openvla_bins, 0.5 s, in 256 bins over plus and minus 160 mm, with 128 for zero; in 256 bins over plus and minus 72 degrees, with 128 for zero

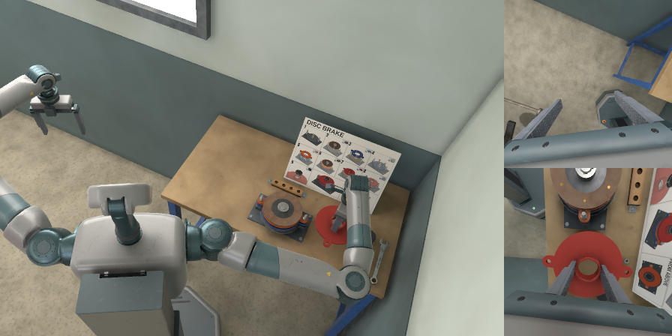R 339 214 1530, -8 60 80, 50 -67 55, 59. L -724 -144 1497, -8 60 80, 99 -2 12, 128. Base. Camera 1442, 8 -59 -80

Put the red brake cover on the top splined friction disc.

90 108 128 125 150 157 79 128 128 128 128 128 128 255 128 128 128
